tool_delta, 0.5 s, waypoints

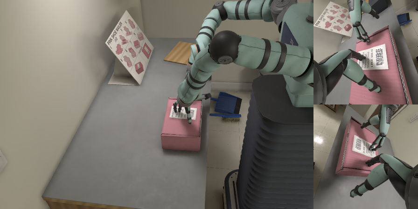R 88 835 1045, 9 99 10, -69 13 -71, 81, tips 13 -10 103, 17 87 105, 4 87 105. L 46 834 901, 5 99 -13, 43 -14 -89, 81, tips 13 10 103, 18 -89 104, 3 -96 104. Base. Camera 937, -5 64 76, 100 8 0

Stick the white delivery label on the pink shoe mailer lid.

R499499511504501500500t500500501i500501499m499508500 L548533505496501500500t500500500i500500500m503509502 B500500500
